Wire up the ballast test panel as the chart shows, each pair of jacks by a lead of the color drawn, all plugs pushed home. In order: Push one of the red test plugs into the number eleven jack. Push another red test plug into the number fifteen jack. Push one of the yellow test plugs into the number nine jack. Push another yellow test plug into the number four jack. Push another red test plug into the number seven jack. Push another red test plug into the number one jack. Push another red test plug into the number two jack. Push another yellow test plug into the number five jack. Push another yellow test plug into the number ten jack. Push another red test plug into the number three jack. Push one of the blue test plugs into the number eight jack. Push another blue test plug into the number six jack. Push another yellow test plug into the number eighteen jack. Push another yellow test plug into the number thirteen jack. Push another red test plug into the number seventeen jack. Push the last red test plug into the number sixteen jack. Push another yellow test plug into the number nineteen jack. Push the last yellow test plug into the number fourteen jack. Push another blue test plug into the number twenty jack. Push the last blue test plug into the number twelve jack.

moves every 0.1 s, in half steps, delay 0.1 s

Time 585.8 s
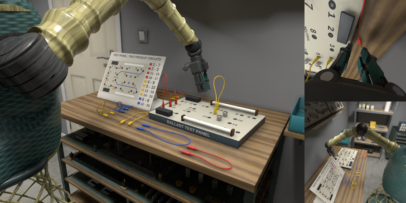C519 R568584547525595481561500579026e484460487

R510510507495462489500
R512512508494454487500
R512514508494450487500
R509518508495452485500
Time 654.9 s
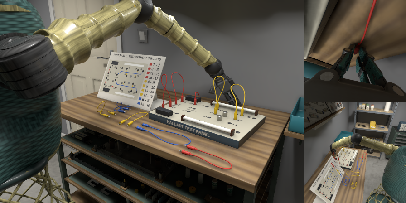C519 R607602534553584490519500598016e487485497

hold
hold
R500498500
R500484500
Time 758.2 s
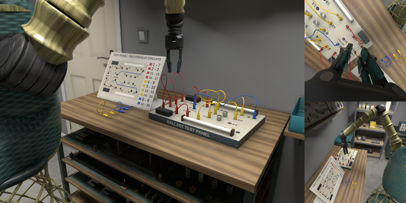C519 R523549512499599488400500507026e508425421

R428498508515424503500e524508463
R430502504514424504500e537520462
R433506504512424508500
R434510502512424510500
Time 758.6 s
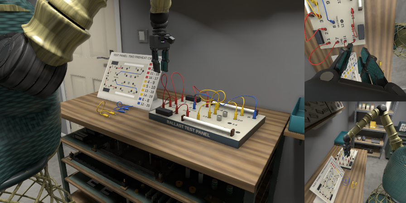C519 R507549514501600499413501451026e512426414

R435512500511426512500
R438514500508426513500e559556484
R442518500507424514500
R445522500505424515500
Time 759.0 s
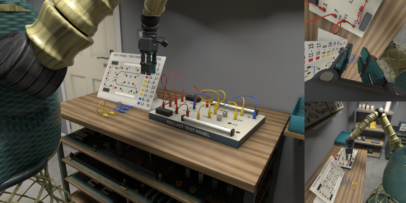C519 R493552514492600505454500411026e522435409

R448522499502424516500
R448524499501424517500
R452526500499424516500e544574531
R455528499497426515500
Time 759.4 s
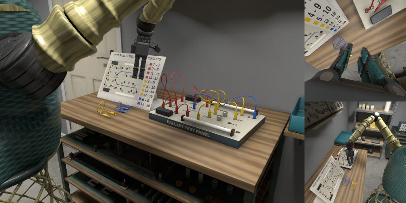C519 R482557513480598498510500401026e533449412

R457530500495426516500
R455530504493424514500
R456530505491424513500e503554576
R458530506489424510500e496550583
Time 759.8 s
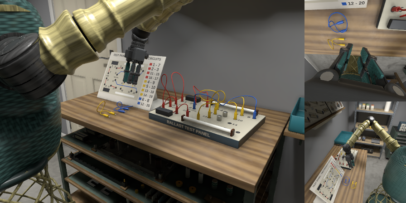C519 R473563514475595481563500422026e538462424

R460528507487424508500
R458528509487424508500
R457528510487424506500
R457528510486426503500e453526596
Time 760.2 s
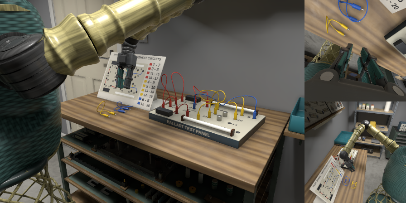C519 R464569515487591460595501470026e534471443

R457530510486426500500e450528594
R456530512485424497500e440522595
R457530515486424496500e432516592
R460532514487424494500e431514584
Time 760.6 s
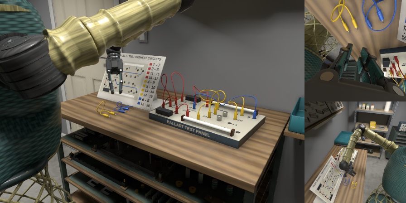C519 R455576518513586450596501526026e523477464

R466538511488428492500e434514574
R477542509490438493500e444514559
R487540506493450493500e460516543
R494532501496464495500e484526525
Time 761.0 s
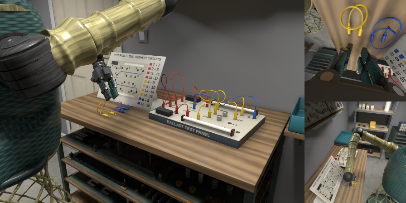C519 R448584520541580457572501570026e510480480

R499524502499478497500e501534513
R500514500501490498500e507524504
hold
hold
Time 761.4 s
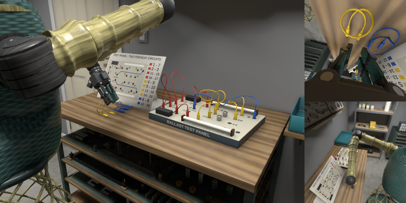C519 R448589520549579462561500580026e508486483

hold
hold
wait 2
R500516500501504503500
R502532501504506505500
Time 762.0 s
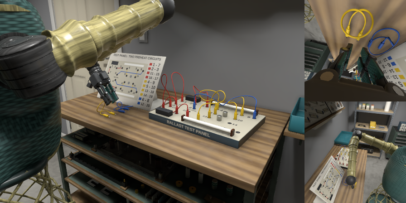C519 R448589520549579463561500579026e508486483

R503542502506506506500
R502544501504506505500e511534502
R500540500e506534506
R499532502e501522506
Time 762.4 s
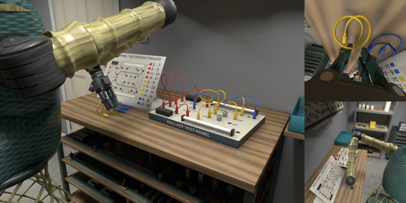C519 R448597521544581462564500576026e510492484

R497522501
R498512499
R500504500
hold
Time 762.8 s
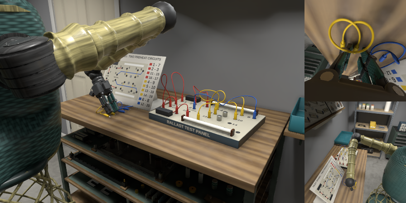C519 R448602521544582462565500576026e510495485

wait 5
R499502497
R498498496500500500490
R498498496500500500490
R501498498500500500474
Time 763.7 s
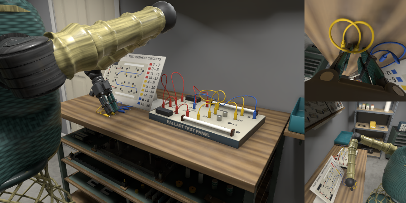C519 R448602521544582463565500576026e510495485

hold
R500500500
hold
R498498499
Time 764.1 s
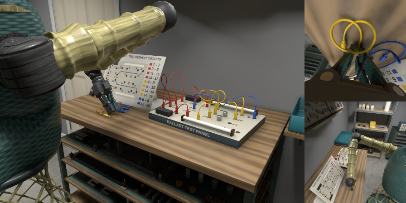C519 R448602520544582463565500576011e510494485

R500486500
R500468500502502501500e507484490
R503448495502516504500e522476474
R507436490506532506500e534470460
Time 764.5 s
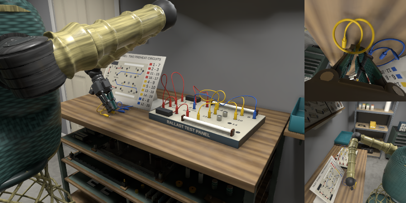C519 R448598520543582463565500576011e510493484

R510436488509550508500e549474444
R513442484512566510500e559480431
R514448483515572510500e563478422
R515448481517574507500e559474417
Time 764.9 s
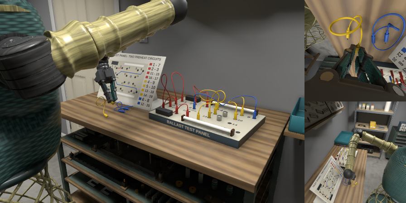C519 R450585518524587457587500549011e520487472

R512448482517574504500e554472414
R511448483518572502500e547466414
R510452485516568501500e538462417
R509454487516562498500e529462423
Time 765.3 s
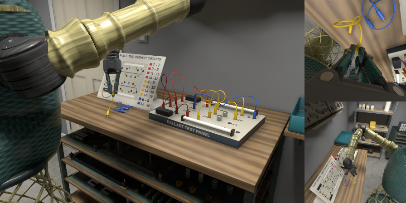C519 R452575514501592461600500503011e532480454

R508462488511552498500
R507468493509542497500
R503478495507528497500
R501484498504518498500
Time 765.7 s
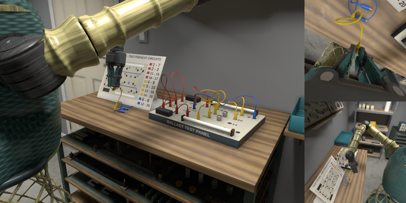C519 R454565511488596475590500457011e536472440

hold
R500498500500502500500
hold
hold
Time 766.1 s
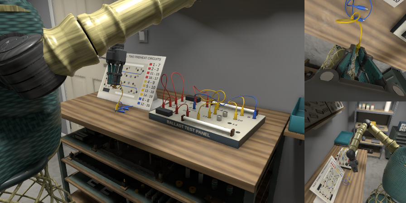C519 R455563511487597478586500450011e536470437

hold
R500500500 B500500495
B500500481
B500500463
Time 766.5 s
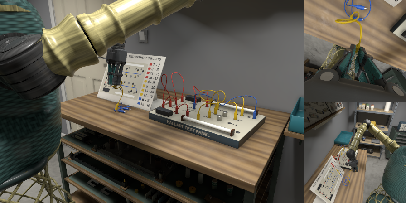C519 R456563510486597478586500449011e537470436

R502498497 B500500450
B500500446
R501500498 B500500450
B501500462
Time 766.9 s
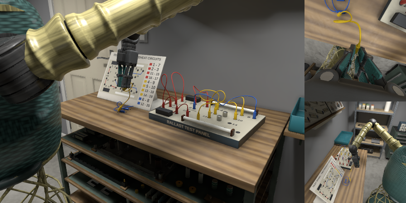C519 R469563497483597480577501437011e538470414

B501500480
R499500504
R496500505
hold
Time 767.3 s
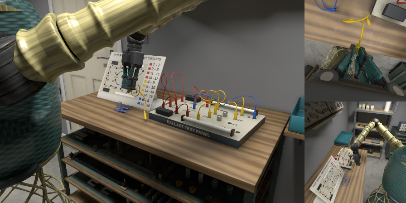C519 R474563492482597481574500433011e538470402

hold
hold
hold
hold
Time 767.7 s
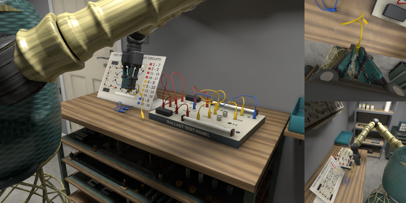C519 R474563492482597481574500433011e538470403

hold
hold
hold
hold
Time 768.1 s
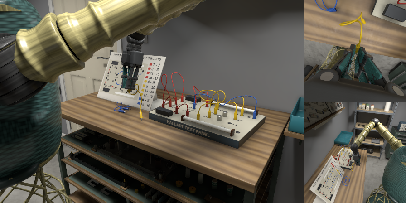C519 R474563492482597481574500433011e538470403

hold
hold
hold
hold
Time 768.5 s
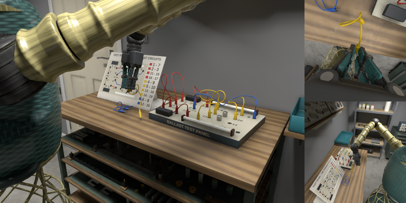C519 R474563492482597481574500433011e538470403

hold
R510494491
R523490479501504498500
R540482462503520497500
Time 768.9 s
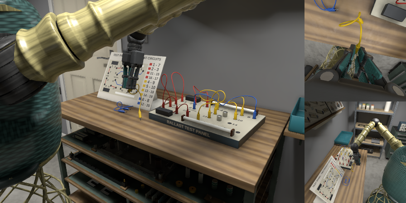C519 R475563491482597481574500432011e538470402

R551478451505536493500e506484406
R554478448509552488500
R554484450508562484500
R552490454507568481500e482464409
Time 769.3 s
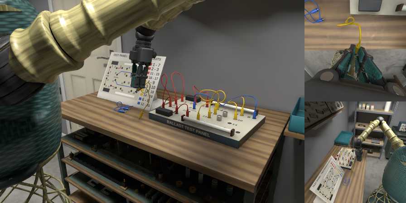C519 R486559481484598492549500413011e539466383

R553496456505570481500e479468421
R556500455503570482500e476466435
R558500456499570480500e475462449
R557500458497570480500e473462464
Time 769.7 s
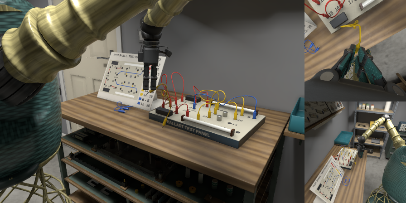C519 R498558471496600500498500400011e535458365

R561502459495572479500e475464477
R563502460491572479500e476466489
R565502459488570482500
R565502459487570484500
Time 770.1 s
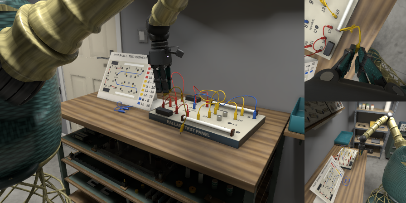C519 R512559461509599495447500415011e529452358

R568502458484570485500e485474511
R570502457482570486500e490482515
R573504455481570488500e493486519
R574504454480572490500e495490518
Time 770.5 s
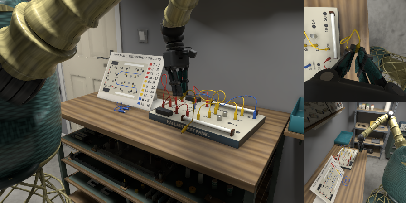C519 R525559453511597480414499448011e526447358

R575502452481572495500e500496517
R575502450479570498500e504502512
R575504450478570500500e510510513
R580504460478570502500e515518521
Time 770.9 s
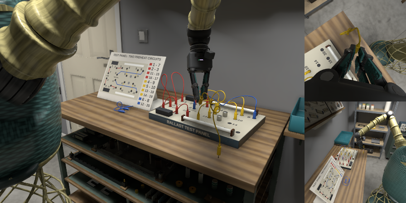C519 R543560441497592462400499507011e526446360

R583504479479570505500e521524534
R579506511482570508500e529532558
R571506538483570511500e531540574
R558508555485570511500e532548577
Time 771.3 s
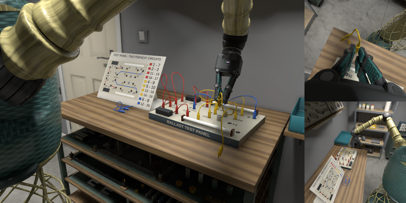C519 R561561439469585458418499558011e531452367

R546512563487568512500e532554568
R539524566490566513500e533562560
R534540567492562514500e532570551
R524566554496542511500e530570544
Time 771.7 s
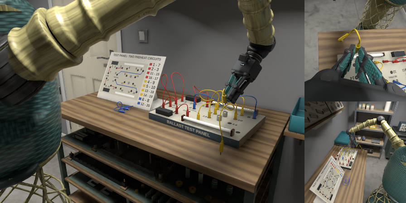C519 R571565452442577472457500590011e538463383

R514586536500520506500e526566534
R504586519502508501500e519554522
R499570508
R498548506
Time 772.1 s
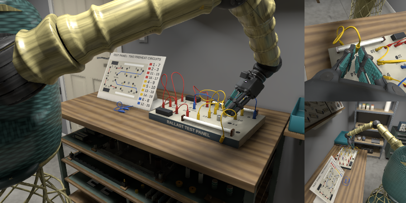C519 R575582459435574481471500596011e543478391

R499530504
R499514502
hold
hold
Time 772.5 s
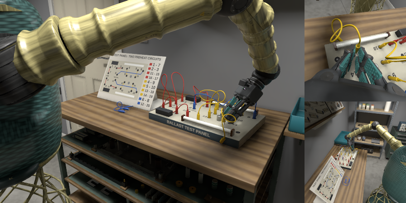C519 R575588459436574481471500596011e544482393

hold
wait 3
R499498497
hold
hold
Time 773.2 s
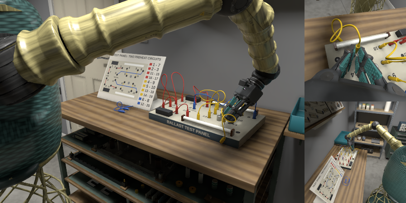C519 R575588459436574481471500596011e544481393

R499500502
hold
hold
R498504499501500498500
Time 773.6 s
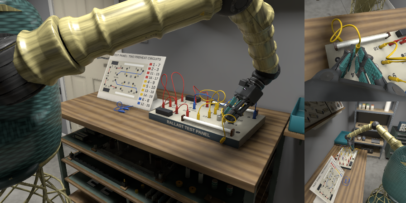C519 R575588459436574481471500596011e544481393

R498508499501500496500
R497510501500500496500
R499510502500500496500
R499510502
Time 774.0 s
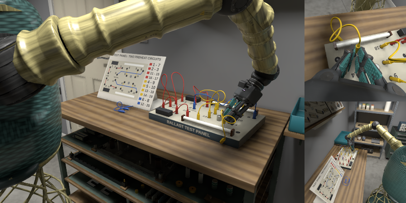C519 R574590459437576481471500596011e544481393

R500510500
R500508500
R500506500
R498506499
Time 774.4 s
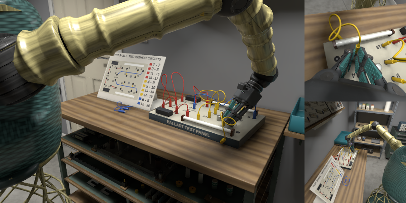C519 R574592459438576481471500596011e545482393

hold
hold
R501502503503500493500
R506498502507500483500
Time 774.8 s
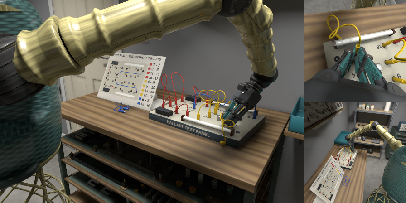C519 R574592459438576481471500596011e545482393

R507496503508500475500e489462472
R509496504509500471500
R509496504510500469500
R507496503510502469500
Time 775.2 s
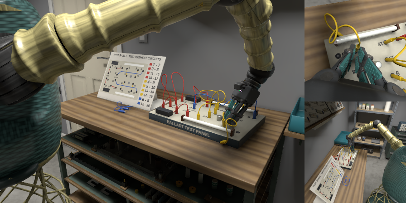C519 R576592460451586485471500596011e543475389

R504496501508502475500
R502496501506500485500
hold
R500498500
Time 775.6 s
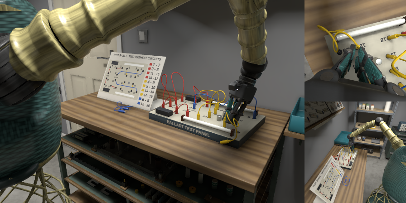C519 R577591460467594490471500596011e539467385

hold
R500498500
R500500500
R500504500498500499500
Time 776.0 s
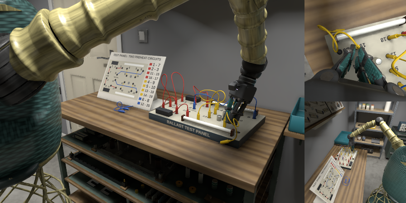C519 R577591460467594491471499596011e539467385

R501508498
R501514498
R501520498
R500524500
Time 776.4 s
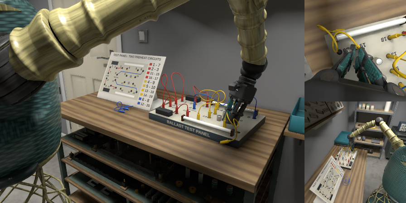C519 R577592460466594490472500596011e540467385

R498524499
R498516499
hold
hold
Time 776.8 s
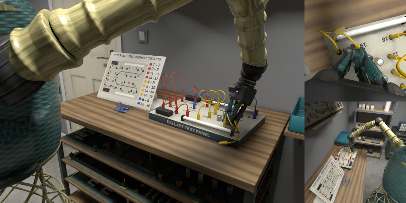C519 R577593460466594490471500596011e540468386

hold
R498508499
R498502499501500498515
R498500499
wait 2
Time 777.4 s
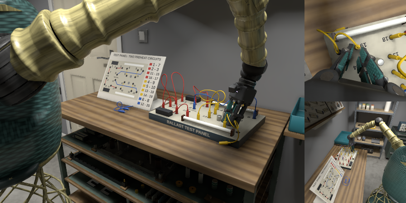C519 R577593460466594490471500596027e540468386

R501496498
R506480500e498496493
R513460505501498498500e495488492
R518432509502484494500e486472497
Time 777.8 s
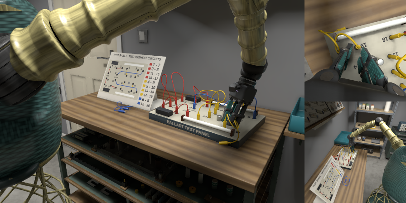C519 R577592460467594490471500596026e540467385

R520414514504466491500e479460498
R518410514506448485500e478456491
R516420504509438482500
R513432484513432484500
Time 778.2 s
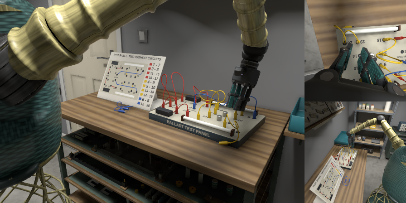C519 R582575462476596487450500586026e536460383

R510444463515430484500
R502468445516430487500e487486396
R496490432519432490500e493508375
R492506426520432493500e494524365
